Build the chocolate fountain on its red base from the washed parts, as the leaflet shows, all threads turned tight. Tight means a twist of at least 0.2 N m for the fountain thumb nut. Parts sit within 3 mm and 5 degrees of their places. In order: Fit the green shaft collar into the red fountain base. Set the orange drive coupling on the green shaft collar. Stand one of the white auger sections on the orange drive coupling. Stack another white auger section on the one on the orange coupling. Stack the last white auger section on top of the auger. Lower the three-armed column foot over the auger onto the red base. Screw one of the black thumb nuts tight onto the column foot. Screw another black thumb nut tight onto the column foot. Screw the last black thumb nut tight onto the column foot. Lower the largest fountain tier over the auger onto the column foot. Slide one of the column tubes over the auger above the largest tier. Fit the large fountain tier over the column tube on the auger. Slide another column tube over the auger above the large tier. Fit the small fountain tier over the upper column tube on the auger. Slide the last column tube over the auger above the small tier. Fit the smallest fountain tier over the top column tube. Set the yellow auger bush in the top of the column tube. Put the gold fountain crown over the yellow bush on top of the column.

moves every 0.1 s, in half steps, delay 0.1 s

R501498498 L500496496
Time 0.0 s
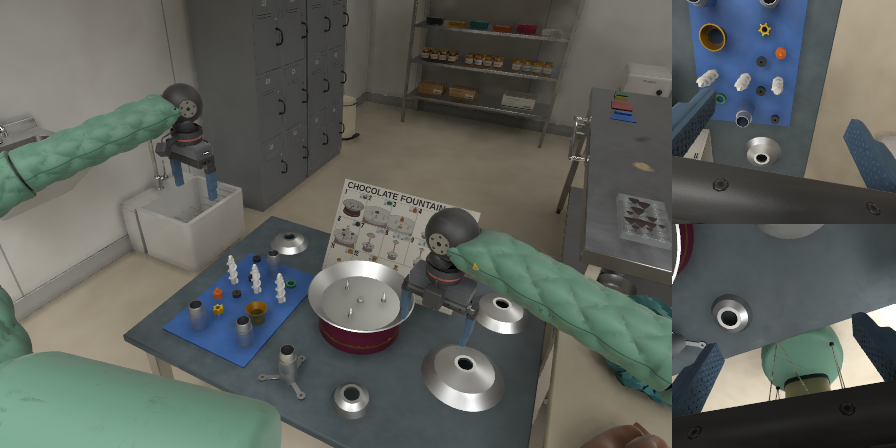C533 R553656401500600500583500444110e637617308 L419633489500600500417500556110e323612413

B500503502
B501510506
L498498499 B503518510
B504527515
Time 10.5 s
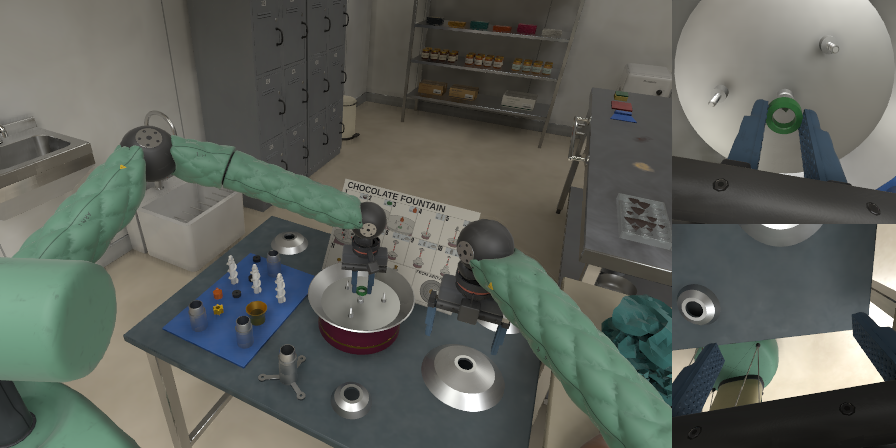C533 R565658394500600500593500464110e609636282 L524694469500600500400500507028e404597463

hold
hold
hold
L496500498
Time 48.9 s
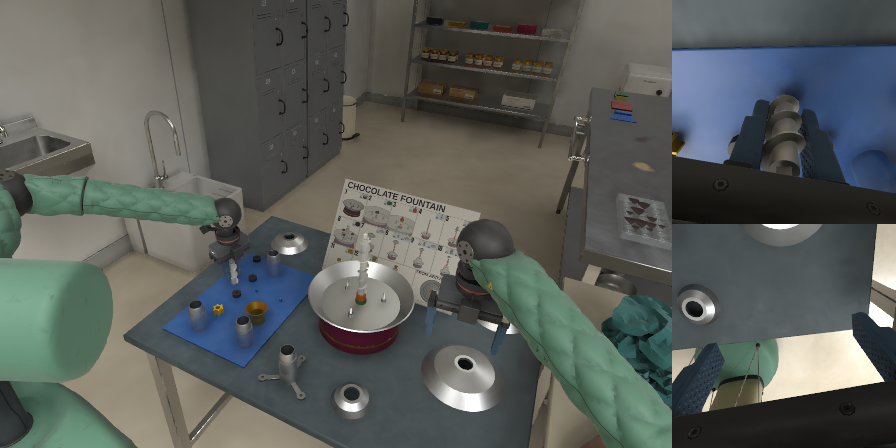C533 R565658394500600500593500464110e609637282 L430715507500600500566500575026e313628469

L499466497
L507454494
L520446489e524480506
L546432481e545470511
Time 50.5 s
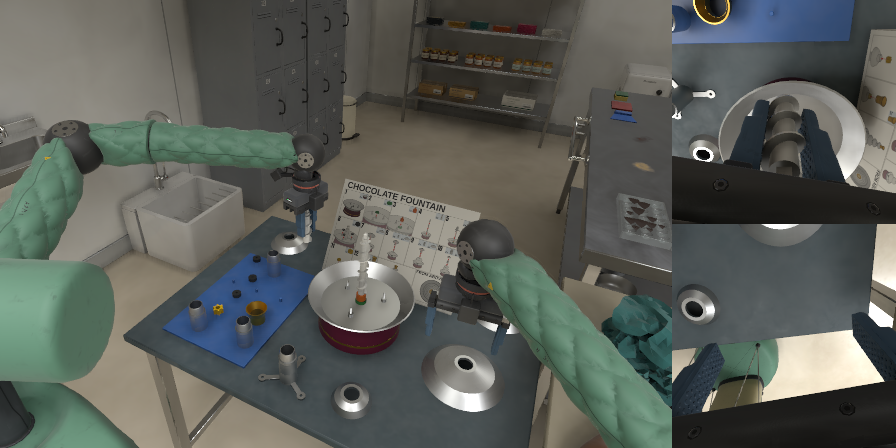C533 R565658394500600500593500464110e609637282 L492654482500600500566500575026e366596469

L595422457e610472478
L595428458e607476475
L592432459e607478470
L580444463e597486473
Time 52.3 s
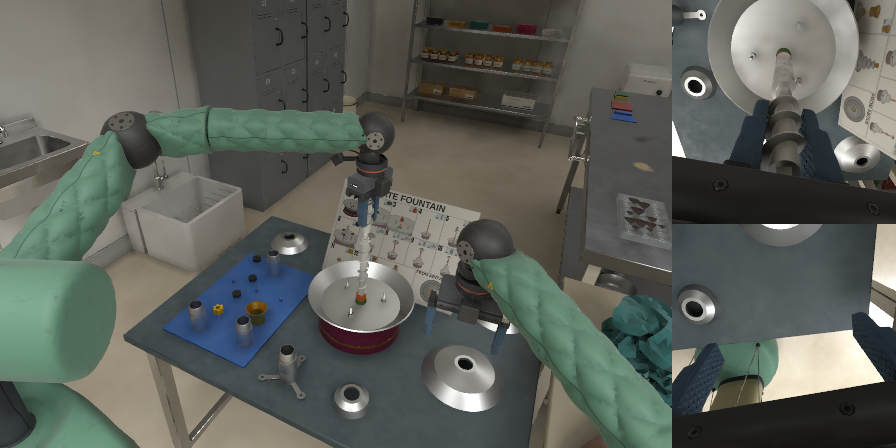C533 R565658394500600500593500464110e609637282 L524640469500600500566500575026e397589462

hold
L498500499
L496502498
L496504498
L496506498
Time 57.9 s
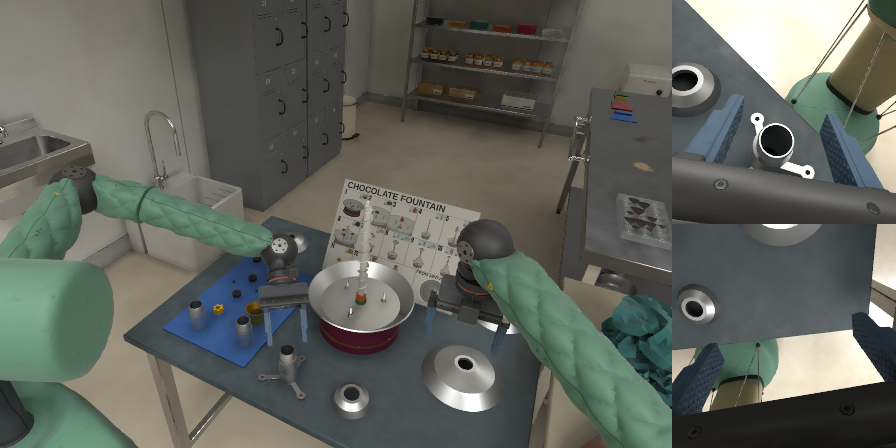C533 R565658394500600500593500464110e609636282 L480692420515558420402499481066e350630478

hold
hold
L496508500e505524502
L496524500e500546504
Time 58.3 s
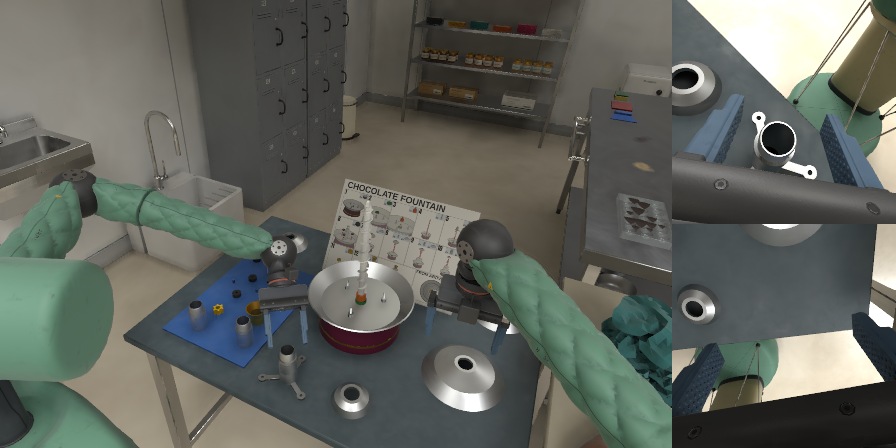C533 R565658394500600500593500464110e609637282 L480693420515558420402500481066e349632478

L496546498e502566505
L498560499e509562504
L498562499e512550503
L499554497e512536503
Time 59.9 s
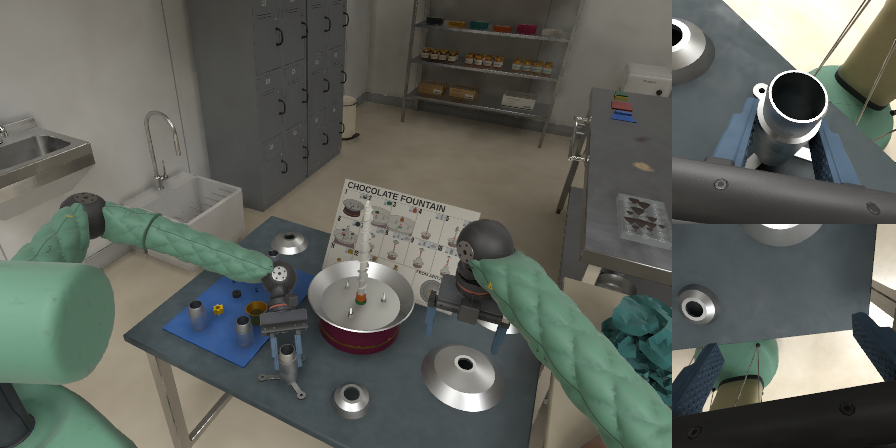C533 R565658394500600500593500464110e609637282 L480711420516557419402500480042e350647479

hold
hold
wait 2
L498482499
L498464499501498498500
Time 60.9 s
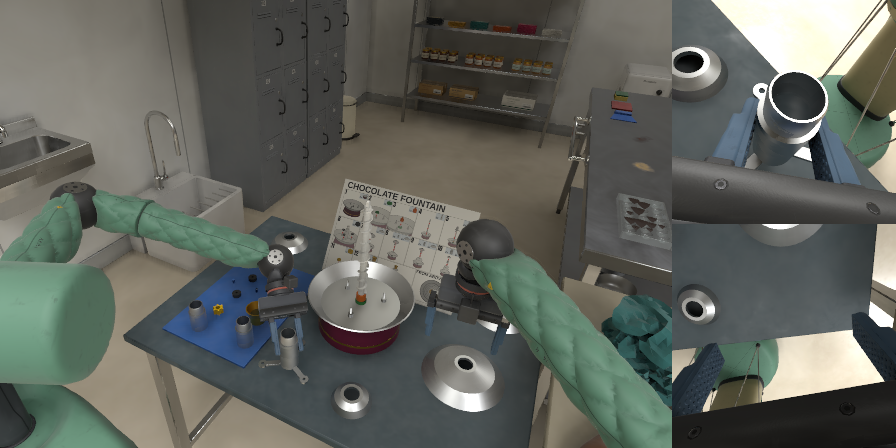C533 R565658394500600500593500464110e609637282 L482692422524558422405500470042e345638478

L524380526500472500500e480468496
L529382528500470500500e486476496
L534382532499468497500
L535384535499466497500
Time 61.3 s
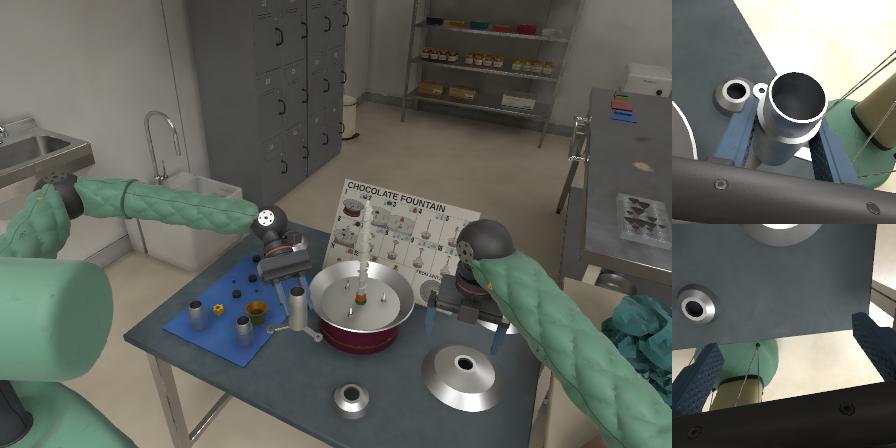C533 R565658394500600500593500464110e609636282 L488670427539558428412500452042e341632477

L540380539500464500500
L541384540500466500500e511456494
L545388546501466498500e518462495
L547392551501464498500e519446491
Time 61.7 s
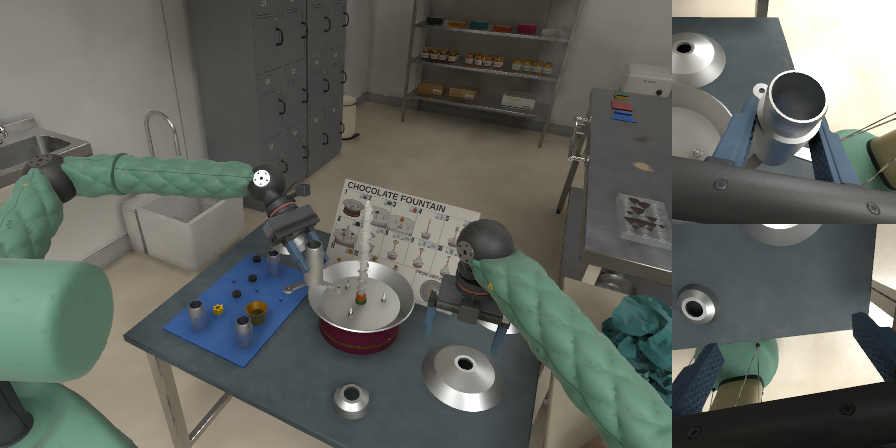C533 R565658394500600500593500464110e609637282 L498641438558558443430500429042e340617474

L550392555500464500500e528428486
L552400556500468500500e533428484
L558402562501470498500e545428482
L561406566501470498500
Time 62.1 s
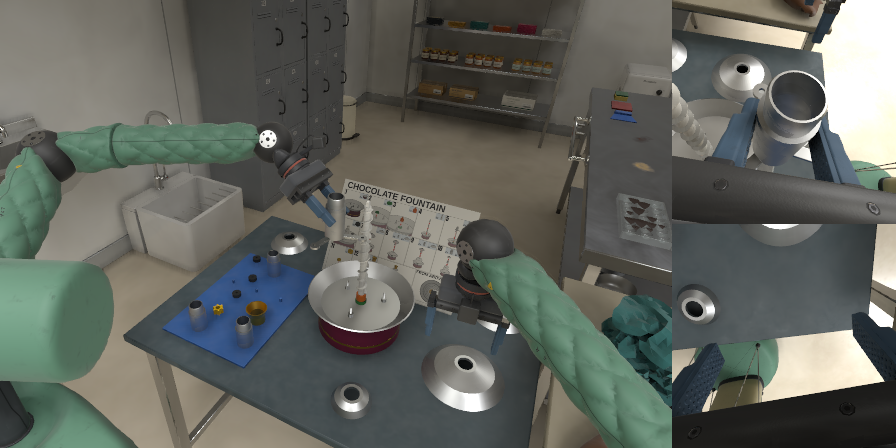C533 R565658394500600500593500464110e609637282 L511619451571558459450500414042e346600470

L559426565500474500500
L559440565501478498500
L548468554501484498500
L534492541501488498500
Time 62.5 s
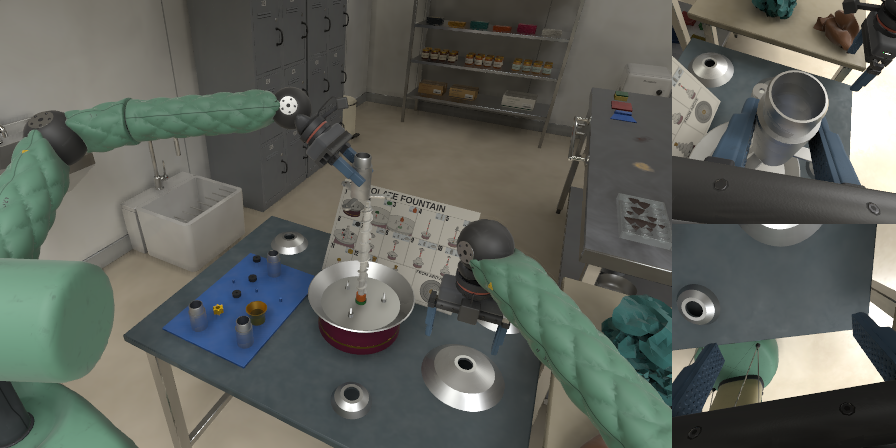C533 R565658394500600500593500464110e609637282 L524606465576558470464499407042e357591468

L516510522e530504502
L501516507e518506504
L496508498e513510506
Le515510505
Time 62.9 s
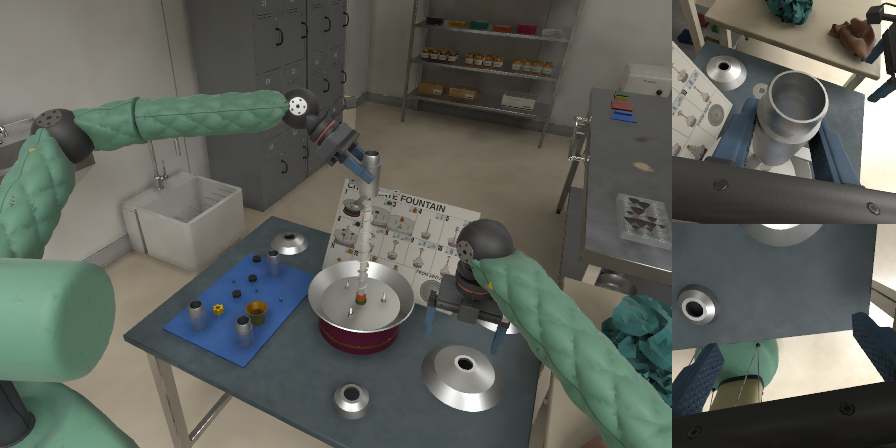C533 R565658394500600500593500464110e609636282 L526609468577557473467500406042e358591468

hold
hold
L498512499500498500500
L498534499
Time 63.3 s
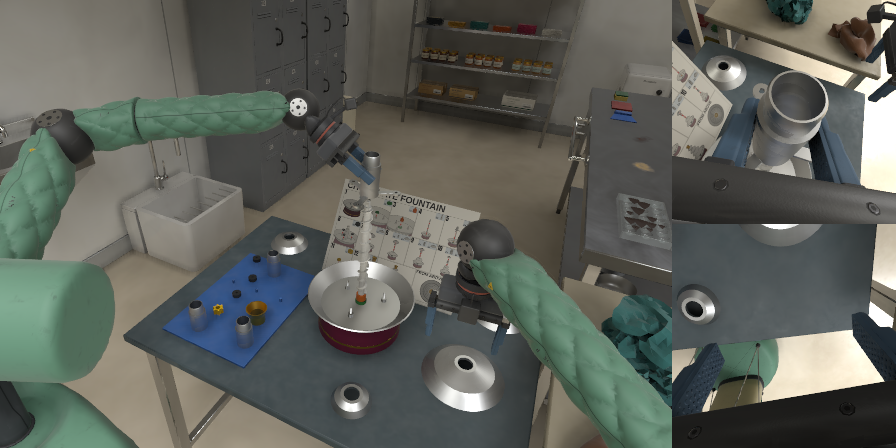C533 R565658394500600500593500464110e609637282 L527610468577557473467500406042e358591468

L496562498
L496584498
L496596498
L496598498e512548518
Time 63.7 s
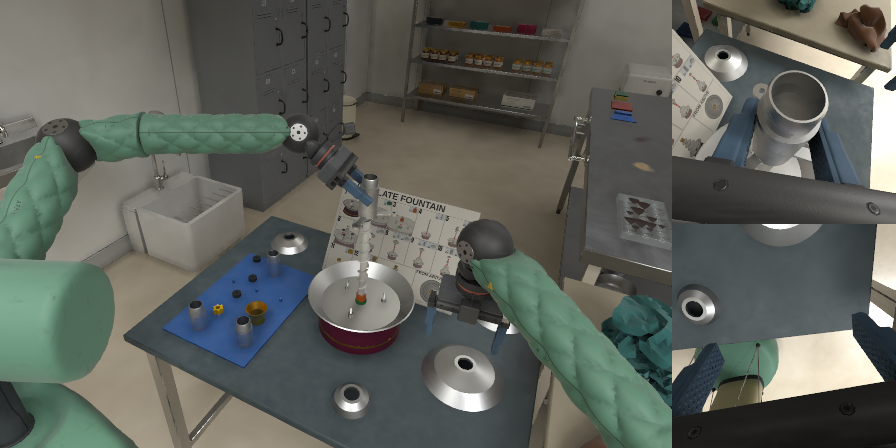C533 R565658395500600500593500464110e609637282 L527628468578557473468500405042e357599471

L496602498
L497598497
L496602498
L496602498e515554515
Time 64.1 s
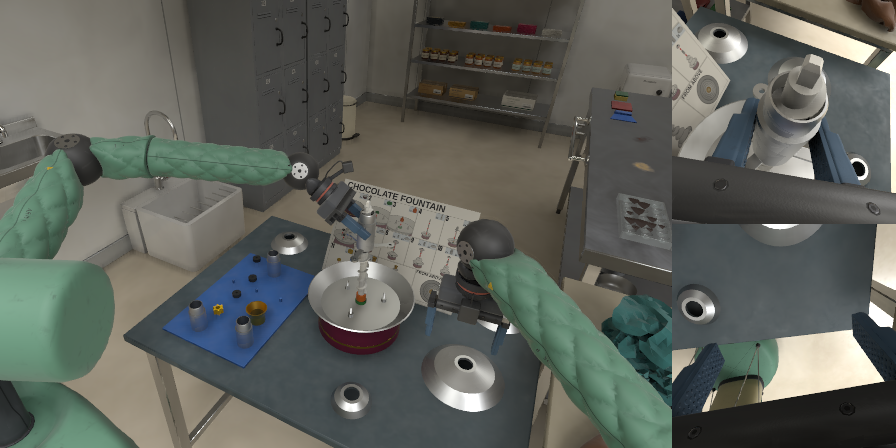C533 R565658394500600500593500464110e609637282 L527651468577557473467500405042e358610474

L498600499
L498598499
L496590498
L496572498
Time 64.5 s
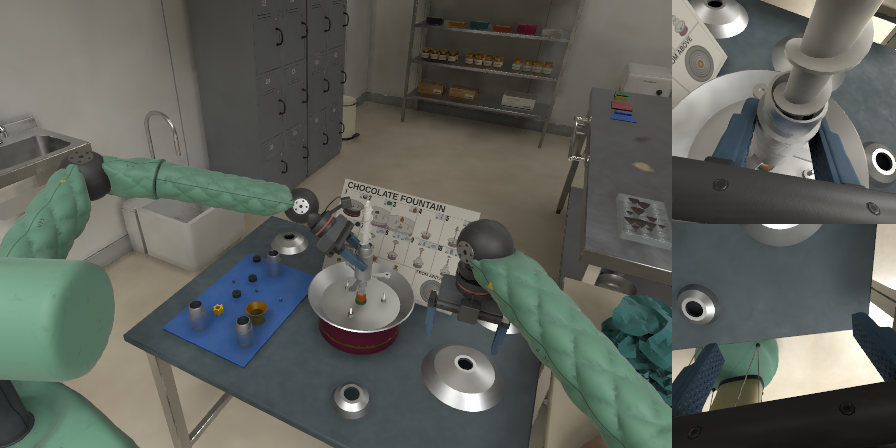C533 R565658394500600500593500464110e609636282 L527674468577557473468500405042e359620477

L496550498
L496528498
L497510497
hold
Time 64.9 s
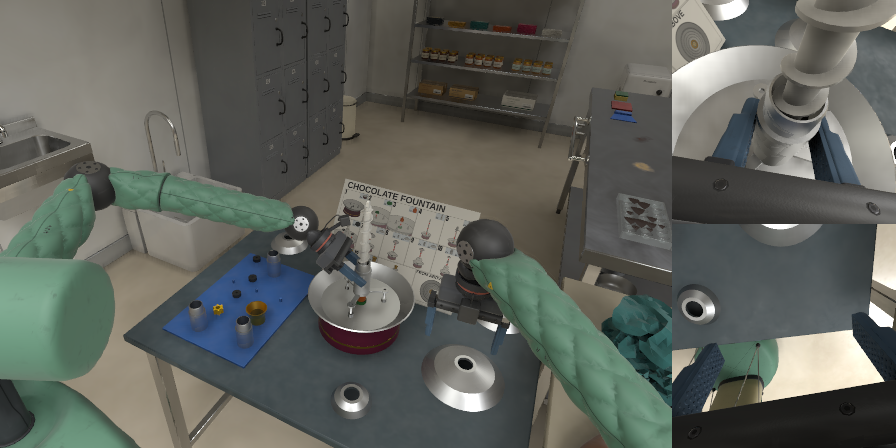C533 R565658394500600500593500464110e609636282 L527682468577557473468500405042e359625478

L498496499
hold
hold
hold
hold
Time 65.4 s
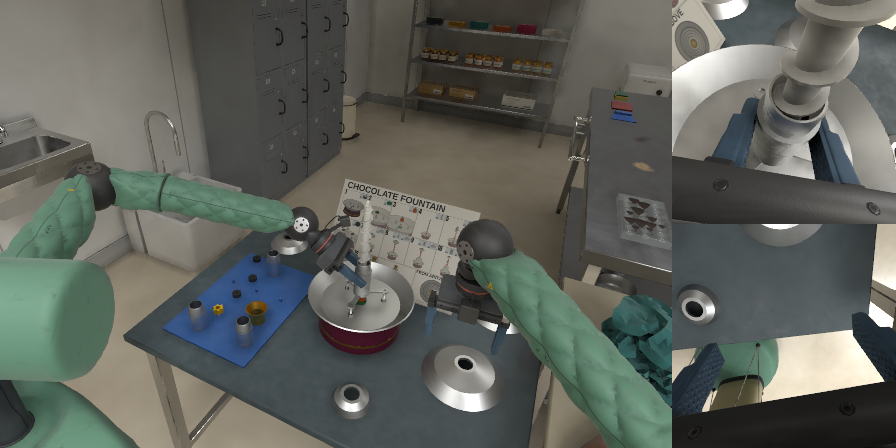C533 R565658394500600500593500464110e609636282 L527682468577557473468500405042e360625478

L496498498
L498502499
L498506499e514514502
L498508499e513510501
L496506498e510516502
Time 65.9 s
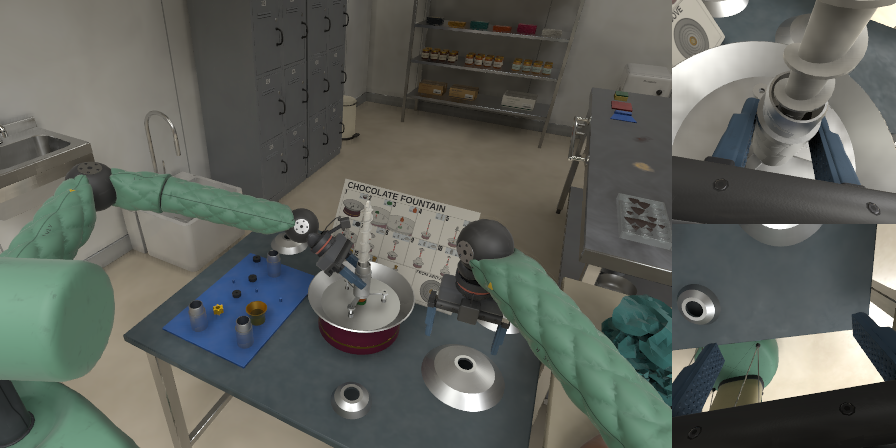C533 R565658394500600500593500464110e609637282 L527684468577557473468500405042e360625477

L496506498
L496508498
L498508499
L498508499
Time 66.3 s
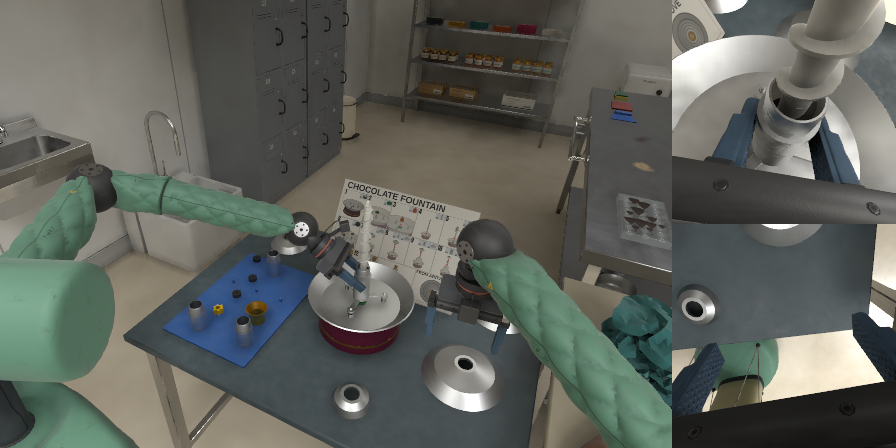C533 R565658394500600500593500464110e609637282 L527686468577557473468500405042e360627478

L498506499
L496504498
L496502498
hold
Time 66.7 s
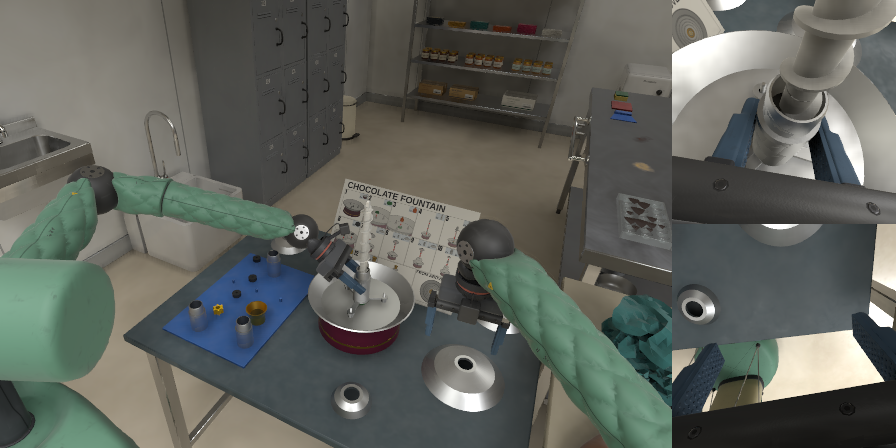C533 R565658394500600500593500464110e609637282 L526688468578557473468500405042e360628478

hold
L498496499500500500500
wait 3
L496498498500500500516
hold
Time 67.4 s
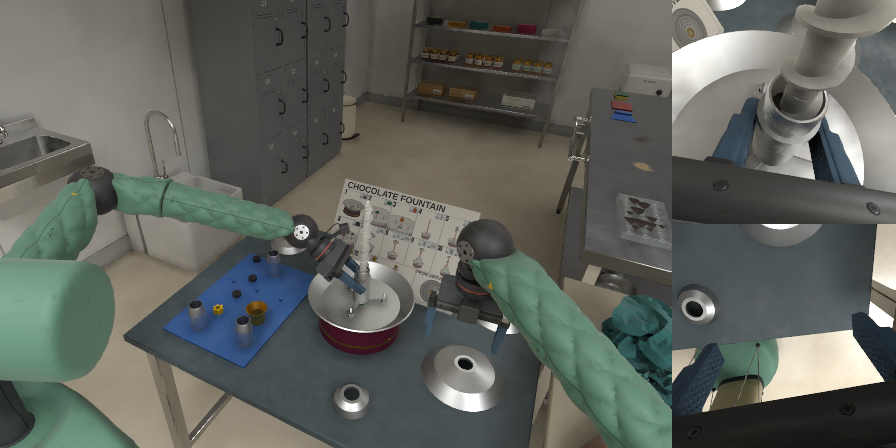C533 R565658394500600500593500464110e609637282 L526688468578557473467499405045e360628478

hold
hold
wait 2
L486488503502500501500
L473478508
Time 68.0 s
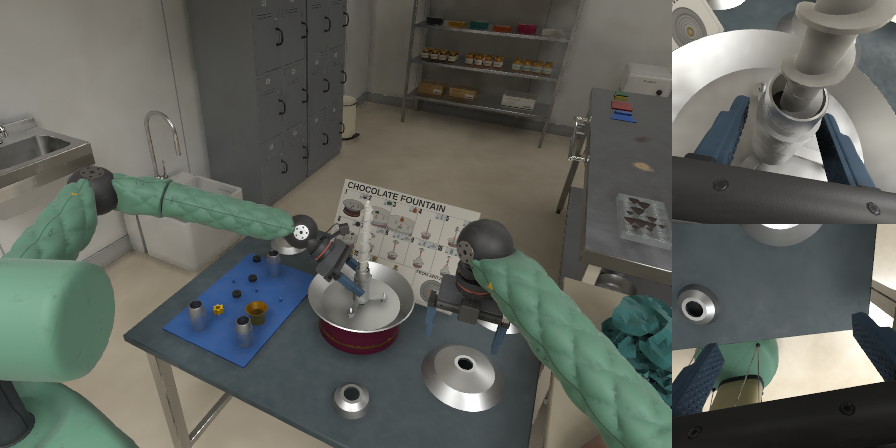C533 R565658394500600500593500464110e609637282 L525687468577557473468500405058e359627478

L455466513
L443460516
L433470514501500503500
L422490508502500505486e442488492
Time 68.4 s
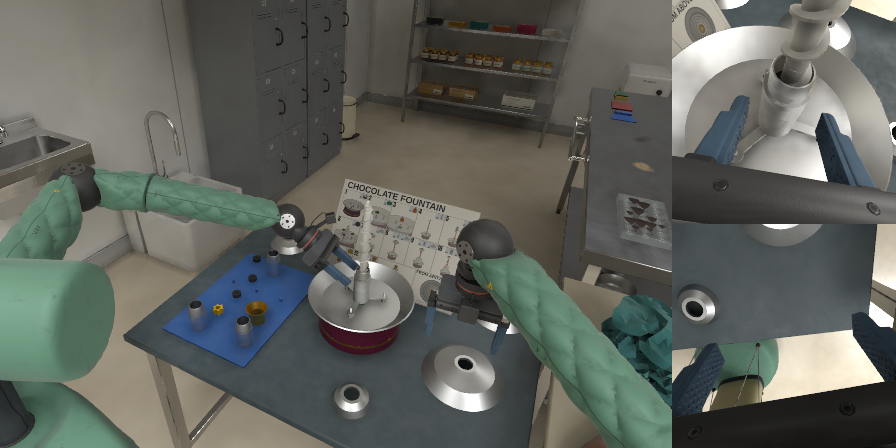C533 R565658394500600500593500464110e609637282 L514681472577558474468500405058e347625477

L402510510504500511500
L382522516506500516500
L372532527505500518500
L375536537506500520500e426498481
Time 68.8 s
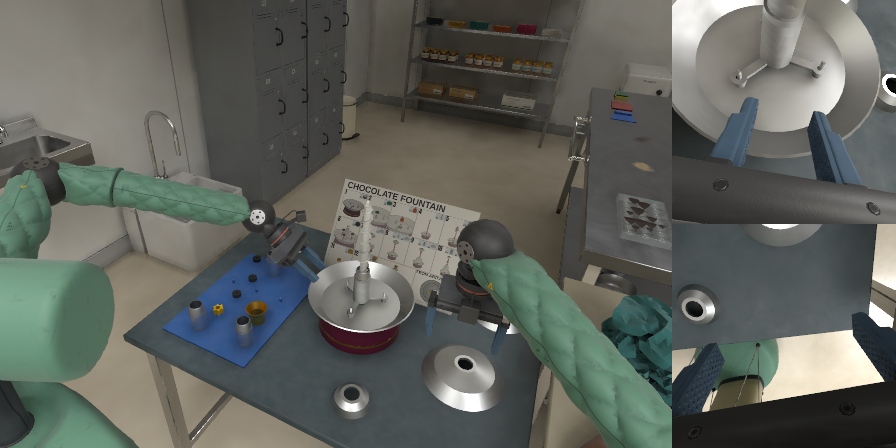C533 R565658394500600500593500464110e609637282 L490685475571566476468501405044e328621473

L378542549507500523500e436496481
L385544559507502523500e446502483
L390546572507502523500e458506486
L400546579508500521500e467512490
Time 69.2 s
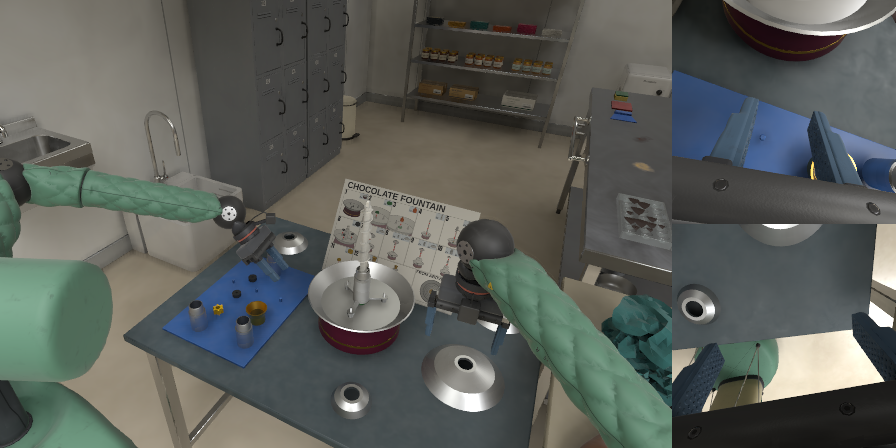C533 R565658394500600500593500464110e609637281 L464695488559578480468500405044e313620467

L410548585507500518500e480516496
L423548586505500518500e497514501
L445546572505500513500
L462542557504500511500
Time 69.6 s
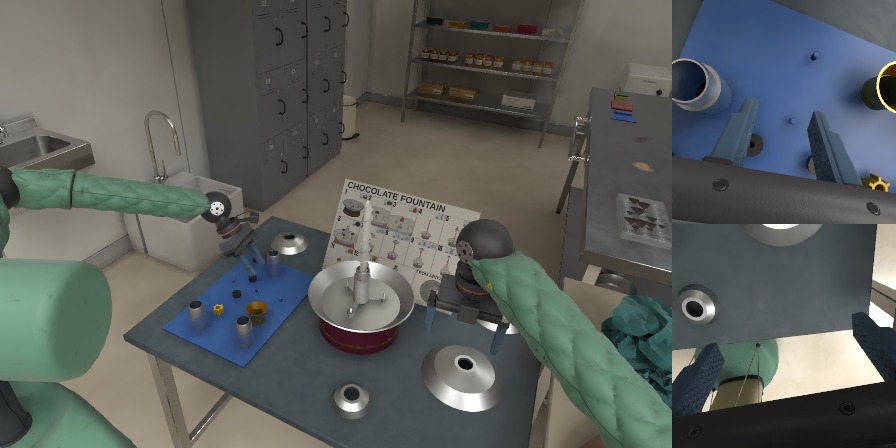C533 R565658394500600500593500464110e609637281 L448706506549585484468501405044e309623466

L479532532
L493522510
L498512499
hold
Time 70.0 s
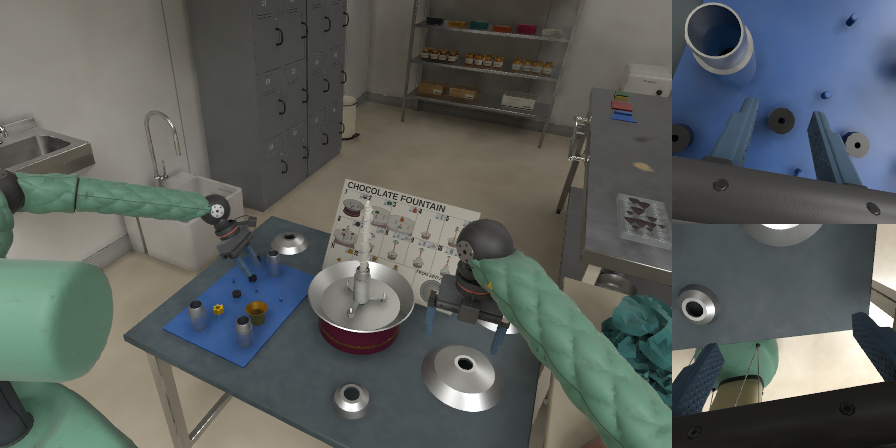C533 R565658394500600500593500464110e609637281 L445712510547587484467500405044e310626467

hold
L498496499
hold
hold
L500498500
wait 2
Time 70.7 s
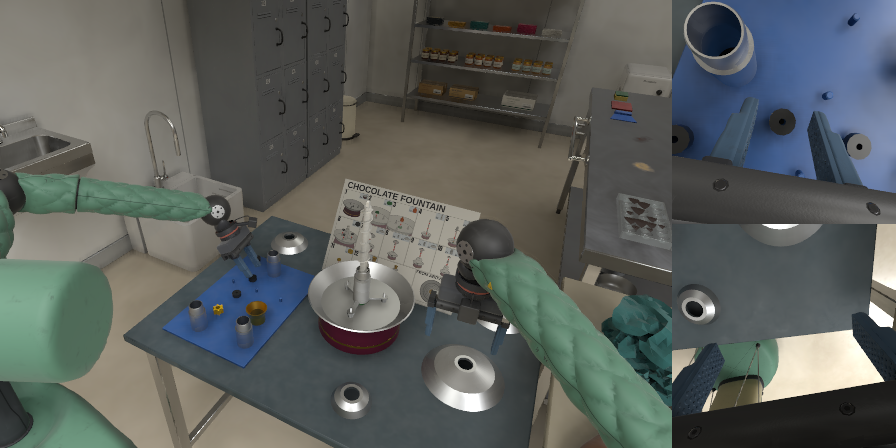C533 R565658394500600500593500464110e609637281 L446712510547587484468500405044e310626467

hold
L495510498500498500500
L493522497
L493526497
L496520498e510514507
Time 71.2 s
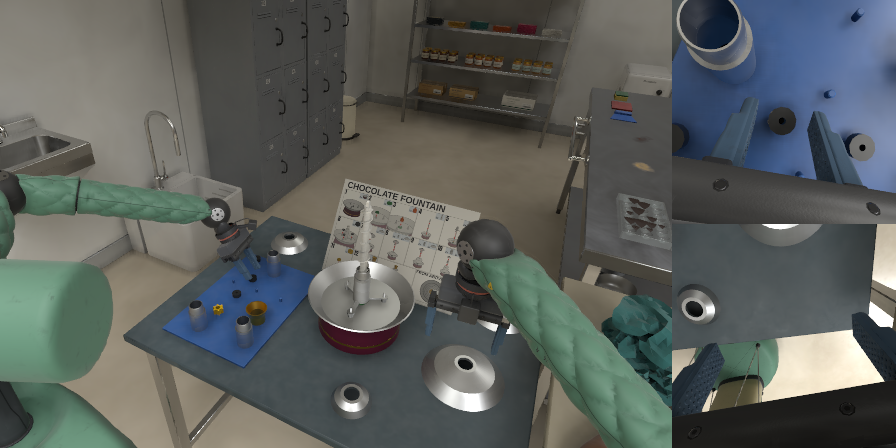C533 R565658394500600500593500464110e609637282 L445715510547587485468500405044e310628467

L498516499e510512507
L498510499e515508506
L498504499
hold
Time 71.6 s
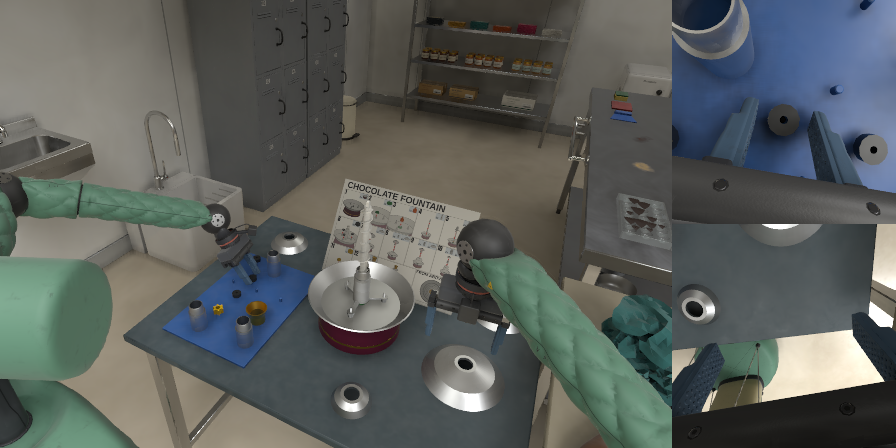C533 R565658394500600500593500464110e609637281 L445719510547587485468500405044e311628468

hold
L496498498498498499460
L496498498498498499460
L498498499501500498460
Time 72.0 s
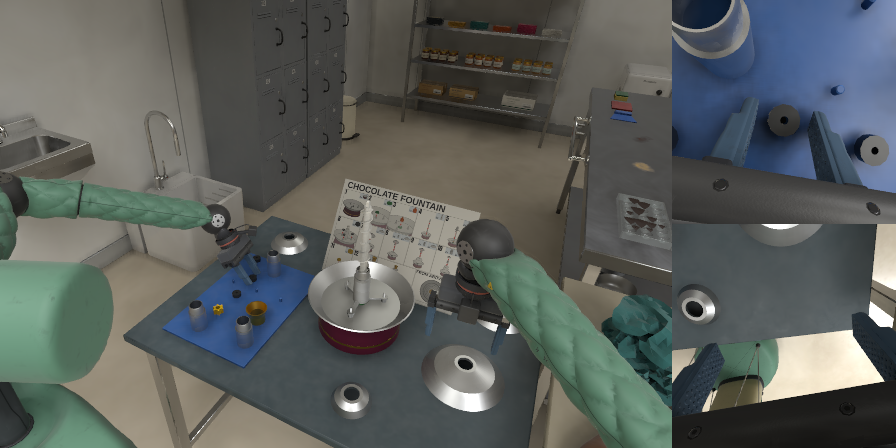C533 R565658394500600500593500464110e609637282 L445719510547587484469500405042e310629468

L498498499501500498469
L498498499500500500500
hold
hold
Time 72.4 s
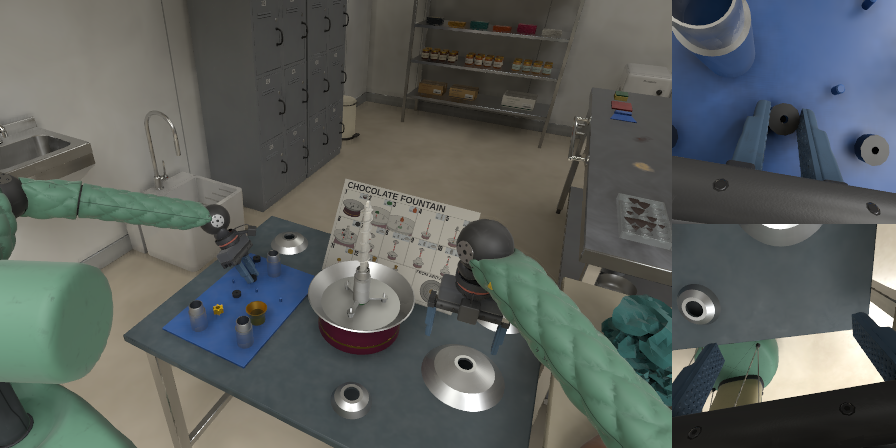C533 R565658394500600500593500464110e609637282 L445719510548587485469500405024e310629468

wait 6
L499500497
hold
hold
L499486497
L501468492
L515446476500502500500
L532432457e520468504
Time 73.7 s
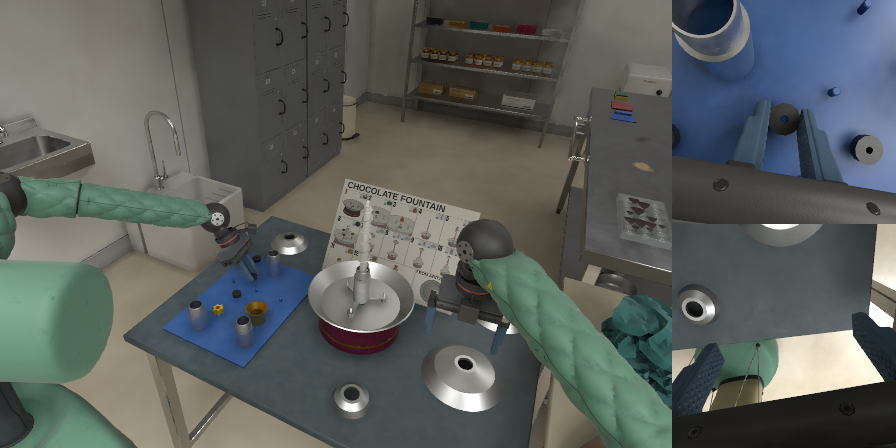C533 R565658395500600500593500464110e609637282 L446715509548587484469500405024e310626467

L552422440500504500500e534454506
L568418429500504500500e551450509
L581422430500504500500e562458512
L590426434500506500500e574462515
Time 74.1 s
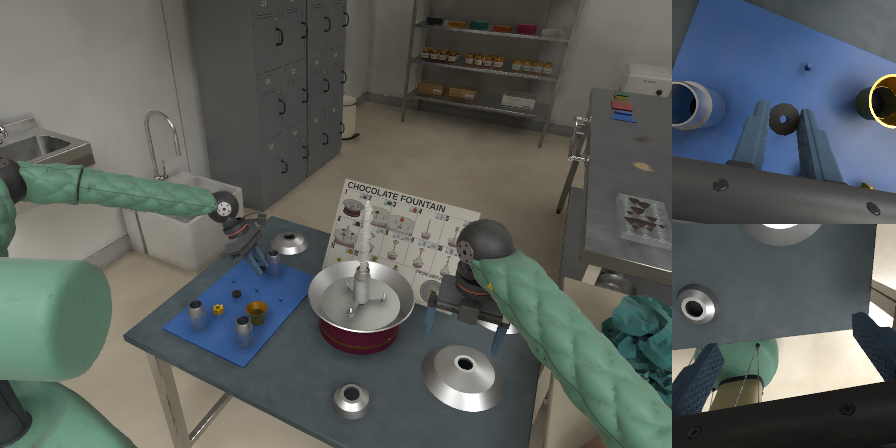C533 R565658394500600500593500464110e609637281 L459698495547587484467500406024e319614468

L598440440500506500500e590466518
L611448446498506499500e605472520
L616460459e614484519
L623472469501504498500e625494518
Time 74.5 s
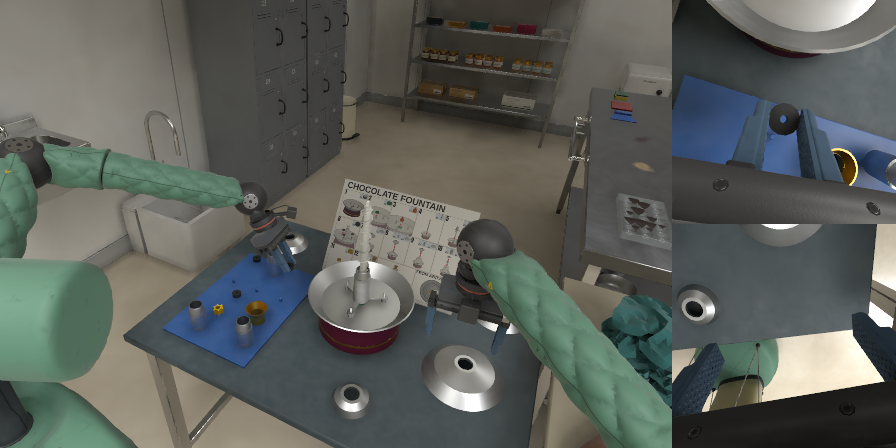C533 R565658394500600500593500464110e609637282 L483686483546587481462499407024e340606471

L620490480501504498500e626508516
L617504492501504498500e625522513
L595520502e604532511
L565530507501502498500e579536508
